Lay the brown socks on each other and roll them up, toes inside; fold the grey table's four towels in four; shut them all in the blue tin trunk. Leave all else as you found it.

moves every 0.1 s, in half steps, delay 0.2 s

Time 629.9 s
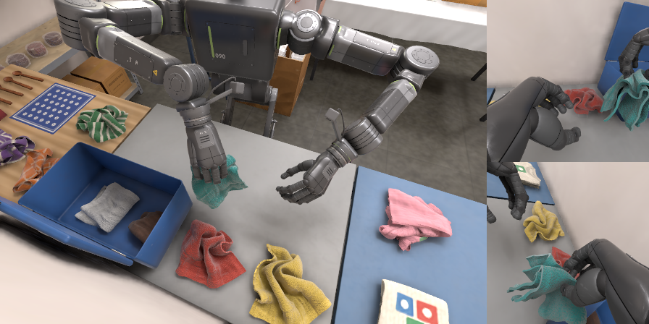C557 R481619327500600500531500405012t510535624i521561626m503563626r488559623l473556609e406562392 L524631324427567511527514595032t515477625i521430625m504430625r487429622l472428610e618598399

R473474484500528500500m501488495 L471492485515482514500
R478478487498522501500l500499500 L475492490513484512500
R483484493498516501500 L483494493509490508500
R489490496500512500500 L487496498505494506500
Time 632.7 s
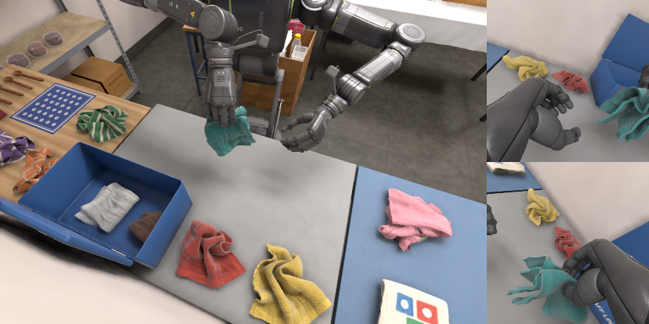C557 R488613365500600501502501400011t508535623i522560626m504563626r488559623l472555609e423558437 L529629363415553506507500600032t515477625i521430625m504430625r487429622l472428610e629601438

hold
hold
hold
hold
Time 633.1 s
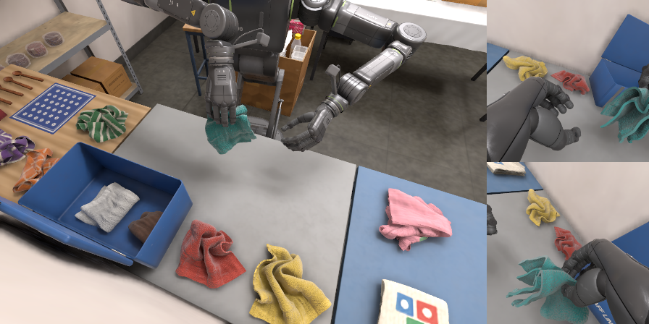C557 R488612366500600500502500400011t508535623i522560626m504563626r488559623l472555609e423558437 L529628364415553506507500600032t515477625i521430625m504430625r487429622l472428610e629601439

hold
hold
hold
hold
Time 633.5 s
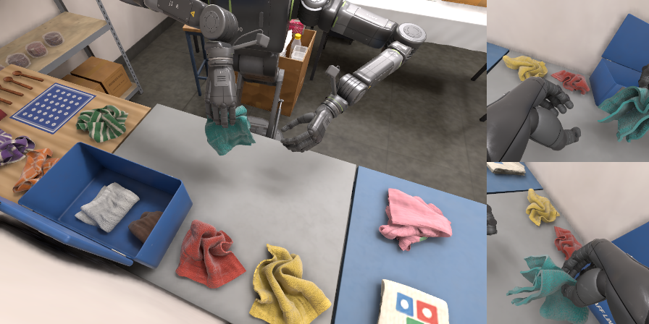C557 R488612365500600500502500400011t508535623i522560626m504563626r488559623l472555609e423558437 L529629363415553506507500600032t515477625i521430625m504430625r487429622l472428610e629601439

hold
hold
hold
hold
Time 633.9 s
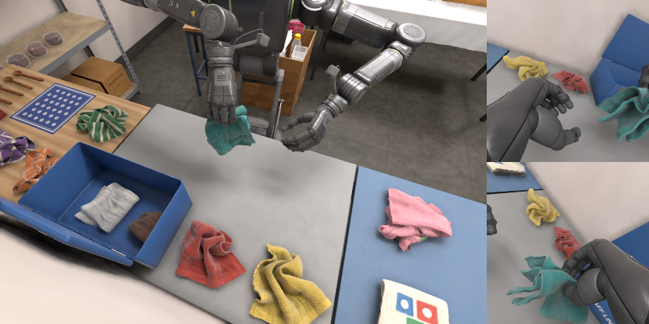C557 R488612365500600500502500400011t508535623i522560626m504563626r488559623l472555609e423558437 L529628363415553506507500600032t515477625i521430625m504430625r487429622l472428610e629601439

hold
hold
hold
L492496499500502500500
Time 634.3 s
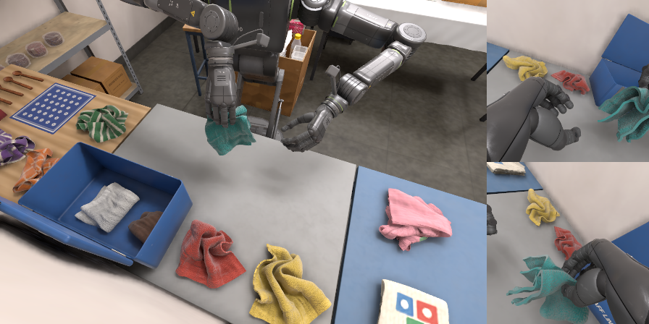C557 R488612365500600500502500400011t508535623i522560626m504563626r488559623l472555609e423558437 L529628363415553506507500600032t515477625i521430625m504430625r487429622l472428610e629601439

L483494496500504503500
L470490489501506507500
L460488484501508510500
L452486481501510510500
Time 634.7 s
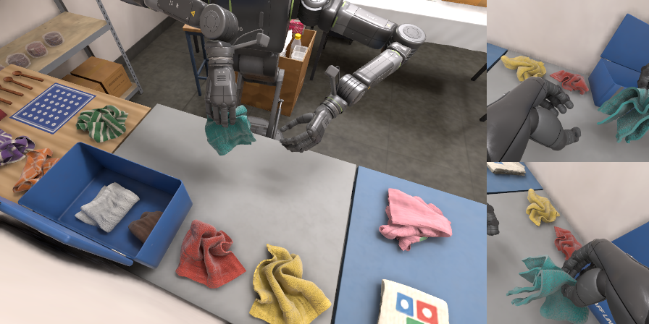C557 R488612365500600500502500400011t508535623i522560626m504563626r488559623l472555609e423558437 L528628363415552507508500600032t515477625i521430625m504430625r487429622l472428610e628602437

L448486479501512510500
L449486481501512510500
L455488481501510510500
L465490487502508509500
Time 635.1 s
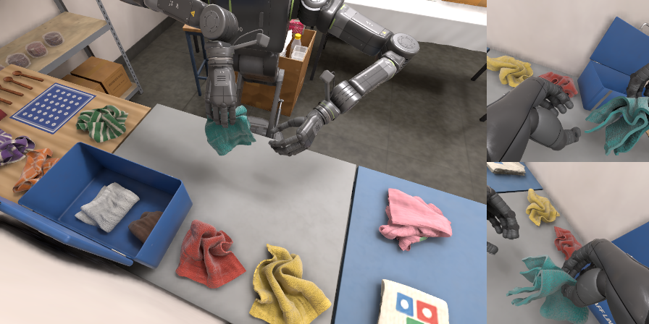C557 R488612365500600500502500400011t508535623i522560626m504563626r488559623l472555609e423558437 L518626358412545515516500599032t515477625i521430625m504430625r487429622l472428610e620607428

L475492492
L487494498500502503500
hold
hold
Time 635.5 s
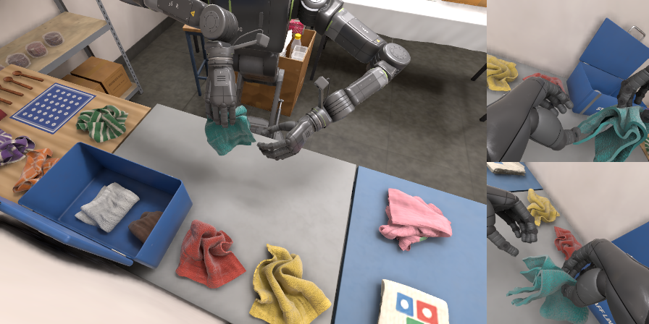C557 R488612365500600500502500400011t508535623i522560626m504563626r488559623l472555609e423558437 L511624355411541519521500598032t515477625i521430625m504430625r487429622l472428610e616610424

hold
hold
L494498502
L490500503
L482504507
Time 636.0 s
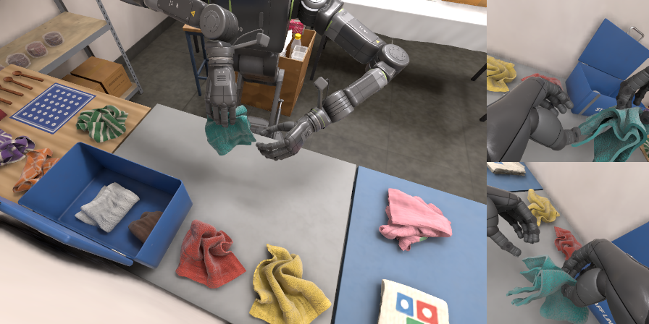C557 R488612365500600500502500400011t508535623i522560626m504563626r488559623l472555609e423558437 L511624355411540519521500598032t515477625i521430625m504430625r487429622l472428610e616611425

L478508508
L471510509
L468510509
L468510509
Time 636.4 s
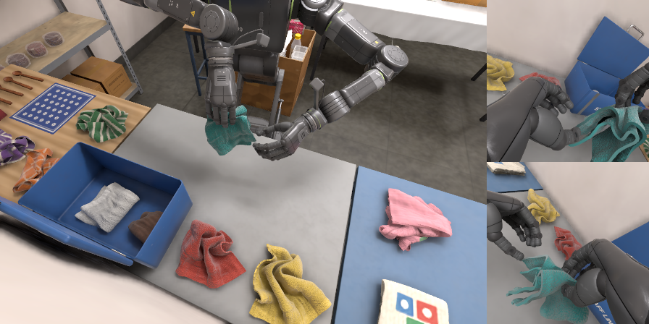C557 R488612365500600500502500400011t508535623i522560626m504563626r488559623l472555609e423558437 L509625356411540519521500598032t515477625i521430625m504430625r487429622l472428610e615611423

L474508509
L481506509e492494491
L487504506e495494494
L493500504
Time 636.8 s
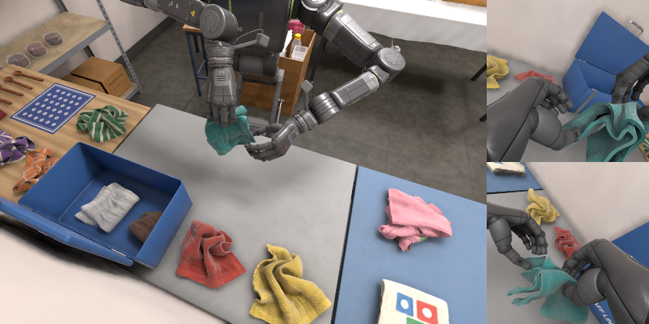C557 R488612365500600500502500400011t508535623i522560626m504563626r488559623l472555609e423558437 L502628357411541520521500598032t515477625i521430625m504430625r487429622l472428610e612611421

hold
hold
hold
L498496504t500498500i500501500m500501500r500501500l500501500
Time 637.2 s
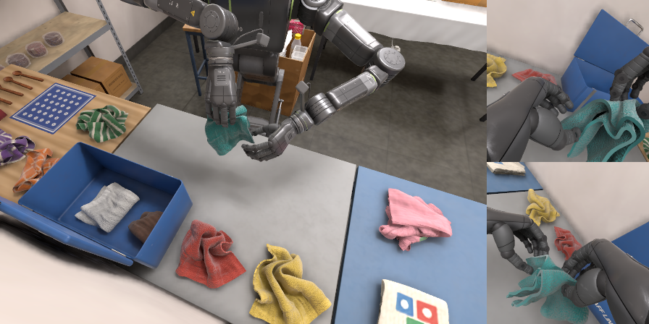C557 R488612365500600500502500400011t508535623i522560626m504563626r488559623l472555609e423558437 L501629358411540519521500598032t515477625i521430625m504430625r487429622l472428610e611611421

L498496507t500494500i500505500m500505500r500505500l500505500
L499498508t500494500
L499498508t500494500i500505500m500505500r500505500l500506500
L499498508t500495500i500505500m500505500r500505500l500506500
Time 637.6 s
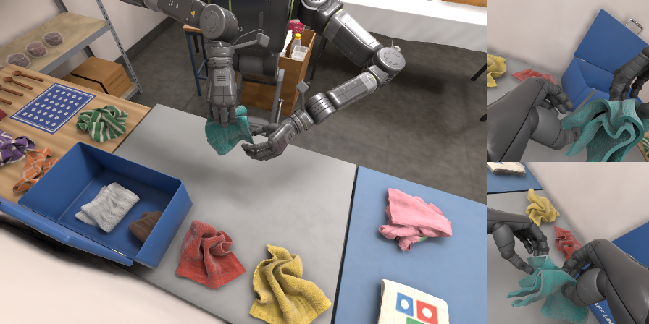C557 R488612365500600500502500400011t508535623i522560626m504563626r488559623l472555609e423558437 L501629358411541519521500598025t515473625i521433625m504433625r487432622l472431610e612611421

L499498508t500495500i500505500m500505500r500505500l501506500
L499498508t500495500i500505500m500505500r500505500l501506500
L501498510t500495500i500505500m500505500r500505500l500506500
Lt500495500i500506500m500505500r500505500l500506500
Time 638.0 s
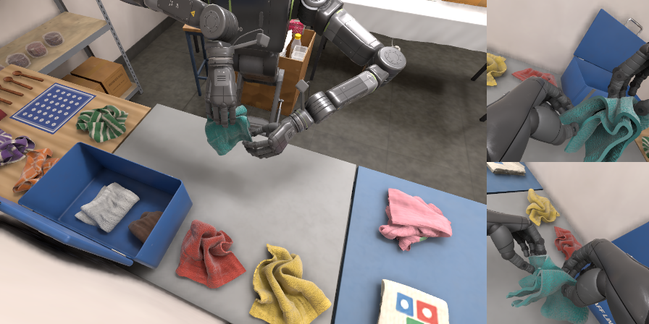C557 R488612365500600500502500400011t508535623i522560626m504563626r488559623l472555609e423558437 L501629359411540519521500598014t515467625i521438626m504438625r487437622l472437610e612611421

L501496507t500495500i500506500m500505500r500505500l500506500
Lt500494500i500506500m500506500r500505500l500506499
Lt500493500i500506500m500506500r500505500l500506499
L498498504t500492499i500508498m500506499r500506500
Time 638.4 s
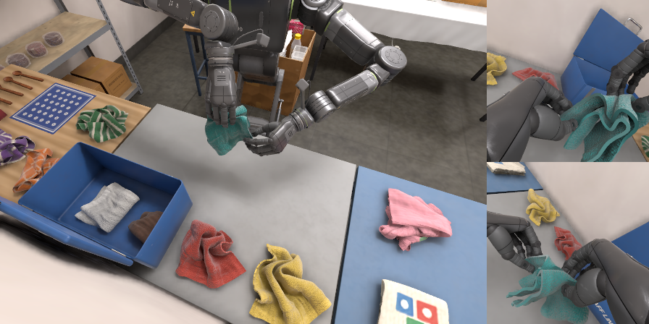C557 R488612365500600500502500400011t508535623i522560626m504563626r488559623l472555609e423558437 L502629360411540519521500598002t515462625i521444626m504444626r487444622l472445610e613610422

Lt500494498i500506498m500502499r500506500
Lt501485495i499509497m500504498
Lt501475492i498514495m501508497
Lt502469488i498516493m501509496
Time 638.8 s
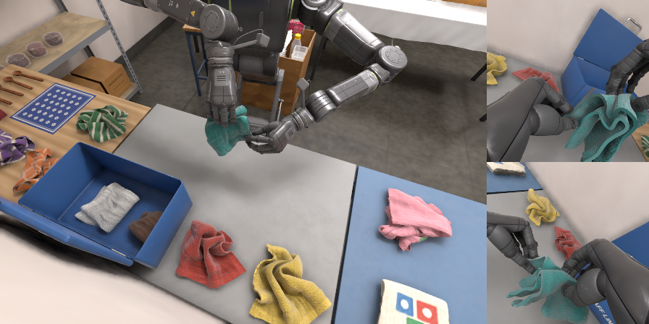C557 R488612365500600500502500400011t508535623i522560626m504563626r488559623l472555609e423558437 L502629361411540519521500598000t515463626i521448626m504449626r487452622l472451609e613610422

hold
hold
Lt504470489
hold
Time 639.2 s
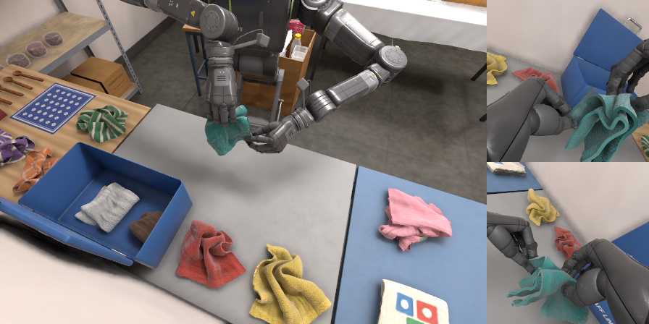C557 R488612365500600500502500400011t508535623i522560626m504563626r488559623l472555609e423558437 L502629361411540519521500598000t514461626i517447626m504450626r487453622l472451609e613610422

Li502518493
Lm501508496
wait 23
R498490504 L500488503499500496500
R500480506 L504476505498500491500
R499466508 L508458506497500484500
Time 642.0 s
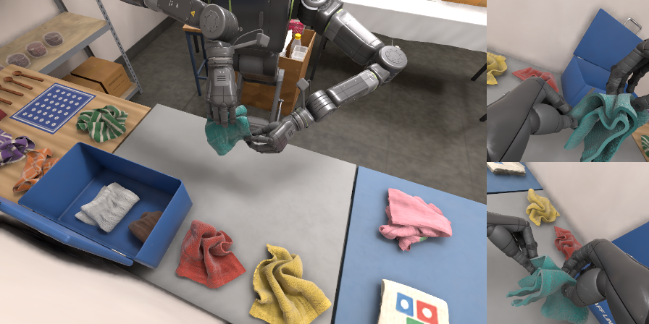C557 R488612365500600500502500400011t508535623i522560626m504563626r488559623l472555609e423558437 L502629361411540519521500598000t515461626i520447626m504450626r487453622l472451609e613610422

R499456508 L511446506495500478500
R501448510 L514434507493500474500
R499448511t510528489 L517432507494500471500
R499450511500500497500t509519493i498490496m500493497r500497498l500504501 L517436507493500474500
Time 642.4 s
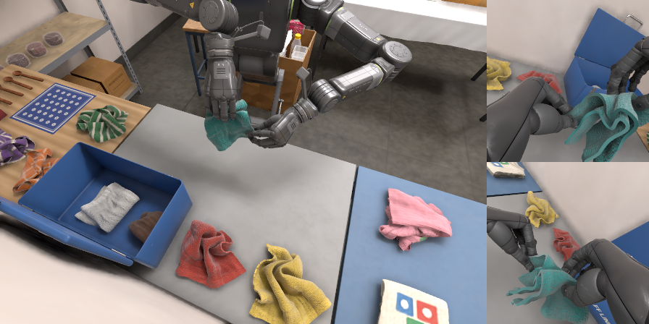C557 R488605366500600500502500400011t508535623i522560626m504563626r488559623l472555609e423555439 L504621361416552518521500598000t515461626i520447626m504450626r487453622l472451609e614603421

R499460508500500494500t507503499i499501499m500500499r500505498l500509501 L515444505495502475500
R498470507499502493500t507491501i499508500m500505499r500507499l500513500 L514454504495502478500
R497478505499502490500t506490501i500508500m500506499r500509499 L513460502494502481500
R497482505498502489500t504491500i500507499m500505499l500508499e488496508 L514464504496502483500
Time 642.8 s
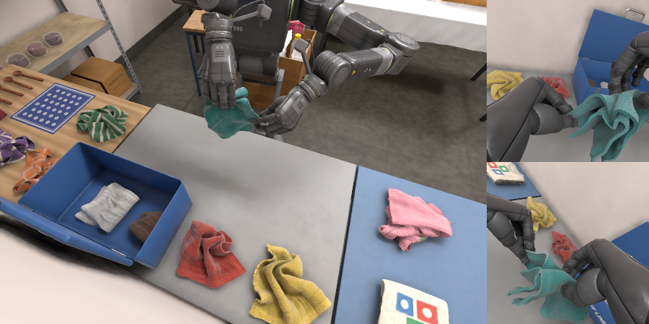C557 R489597368502600501502501400016t510533624i521563626m504565626r487563622l472562610e423553440 L508609362427566516522500598000t515460626i520447626m504450626r487453622l472451609e613596419

R497482505500502487500t503494500i500503500r500503500e488496508 L514464504497504484500
R495482507500504487500t501499500i500501500m500500499l500502500 L514462504496504483500
R491484508500504484500t499501500i500499500m500499500 L515460503494502481500
R484488509500504482500 L517454501495502478500e491464492
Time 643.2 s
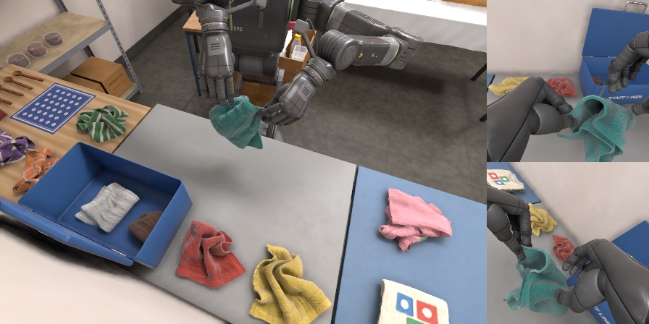C557 R489593369510599500501500400033t516522624i521571625m504571625r487570622l472572609e420552442 L512603362436575516524500597000t515460626i520447626m504450626r487453622l472451609e612591418

R476488512499506477500t499501500 L520452501493502474500
R471490515499506474500 L520448501492500472500
R469490516498508473500 L520448501491500471500
R467498517498508470500 L521450503491502471500
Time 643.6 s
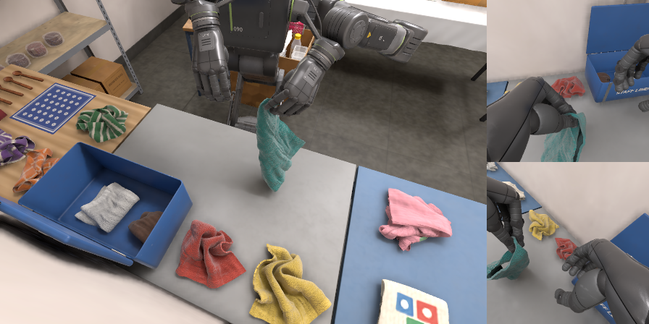C557 R486591370521598499497500400031t515524624i521570625m504570625r487570622l472572609e414554444 L516596362447584514525500597000t515460626i520447626m504450626r487453622l472451609e611586416

R469504516498506470500 L518456503491504474500
R471512515498506470500e442534531 L514460504489504478500
R471520515497506469500e445538531 L510466505487506482500
R473524515497506469500e448542532 L510468505486506483500
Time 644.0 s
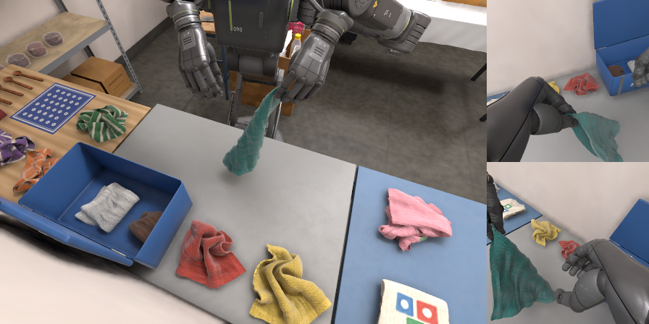C557 R481591372540591496492500400031t515524624i521570625m504570625r487570622l472572609e403559449 L521587361464593508526501597000t515460626i520447626m504450626r487453622l472451609e607578415

R475528514497506469500 L510470505487506485500
R479532513497506469500 L507474505490506488500
R484540512495508467500 L505480503492504491500
R491550508494508468500 L503488503495502494500
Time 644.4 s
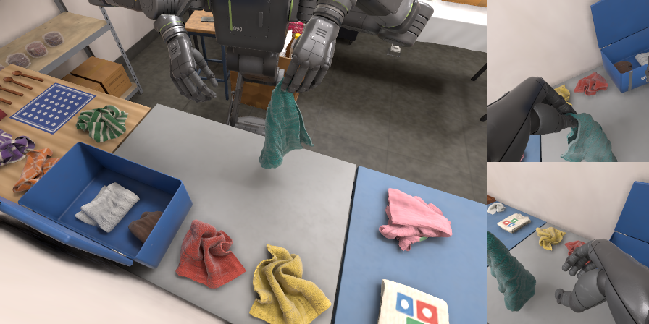C557 R477595374559580493488500401031t515524624i521570625m504570625r487570622l472572609e392568455 L523581362476597501530506595000t515460626i520447626m504450626r487453622l472451609e605573414

R498556507494506468500 L501492504497502497500
R502560506494506468500 L500496503
R504560505494506468500
R504560505494506468500
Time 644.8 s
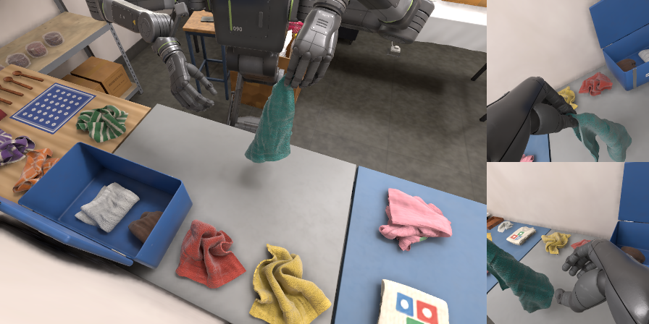C557 R475606376577563486482499402031t515524624i521570625m504570625r487570622l472572609e384583461 L524578362481598498533509594000t515460626i520447626m504450626r487453622l472451609e605572414

R504560505492506470500
R502558506492506470500
R502552506494506471500
R504538505496504480500
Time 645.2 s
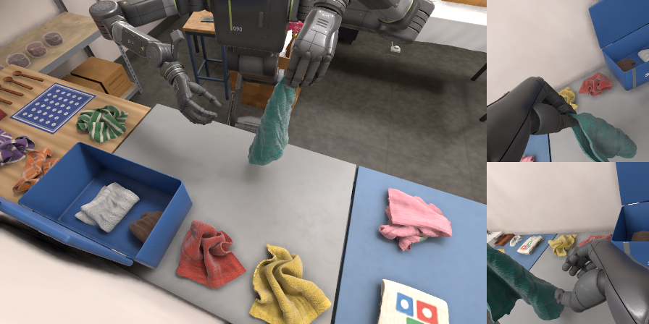C557 R476616376587546481479499402031t515524624i521570625m504570625r487570622l472572609e382596463 L524578362481598498533509594000t515460626i520447626m504450626r487453622l472451609e604572414

R503526503497502487500
R501510502e504518505
Re501504502
hold
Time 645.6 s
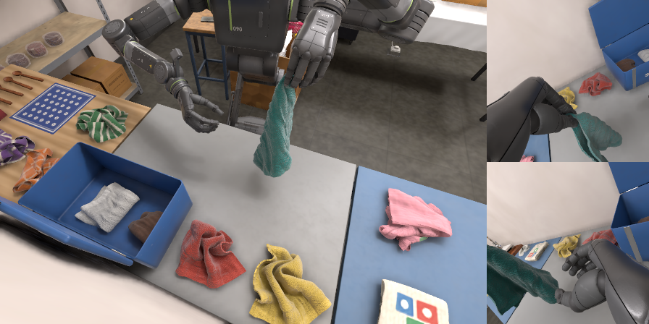C557 R477624376592532477476500403031t515524624i521570625m504570625r487570622l472572609e383612467 L524578362481598498533509594000t515460626i520447626m504450626r487453622l472451609e605572414

hold
hold
hold
hold
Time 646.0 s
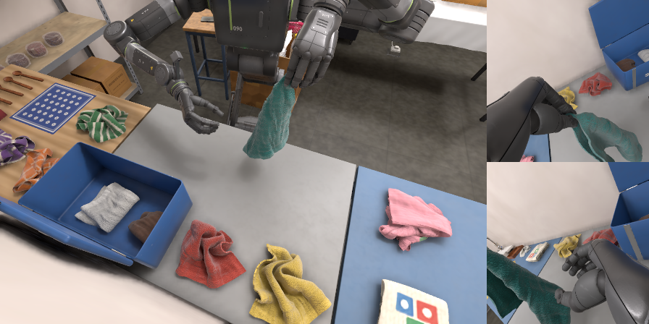C557 R477625376592531477476500403031t515524624i521570625m504570625r487570622l472572609e384612467 L524578362481598498533509594000t515460626i520447626m504450626r487453622l472451609e605572414

R501496502
hold
hold
R500498503
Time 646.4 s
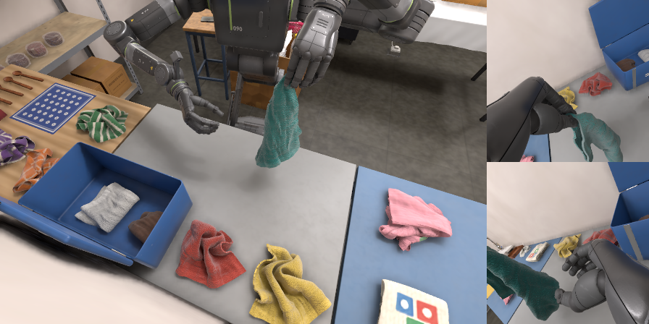C557 R477625376592531477476500403031t515524624i521570625m504570625r487570622l472572609e384612467 L524578362481598498533509594000t515460626i520447626m504450626r487453622l472451609e605572414

hold
hold
hold
hold
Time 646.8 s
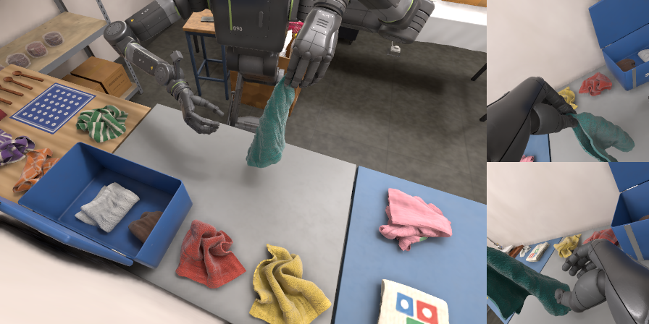C557 R477625376592531477476500403031t515524624i521570625m504570625r487570622l472572609e384612467 L524578362481598498533509594000t515460626i520447626m504450626r487453622l472451609e605572414

hold
hold
hold
hold
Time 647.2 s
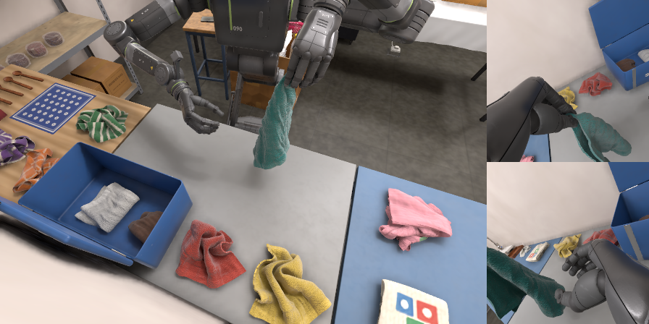C557 R477625376592531477476500403031t515524624i521570625m504570625r487570622l472572609e384612467 L524578362481598498533509594000t515460626i520447626m504450626r487453622l472451609e605572414

hold
hold
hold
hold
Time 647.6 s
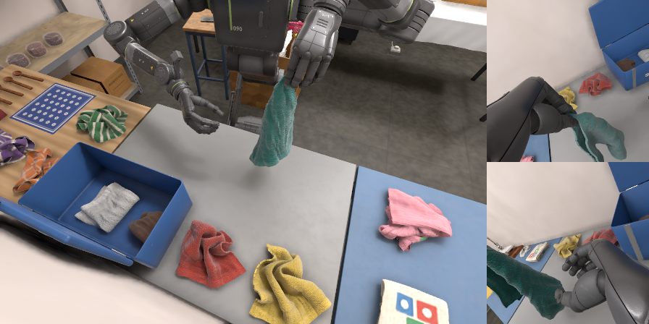C557 R477625376592531477476500403031t515524624i521570625m504570625r487570622l472572609e384612467 L524578362481598498533509594000t515460626i520447626m504450626r487453622l472451609e605572414

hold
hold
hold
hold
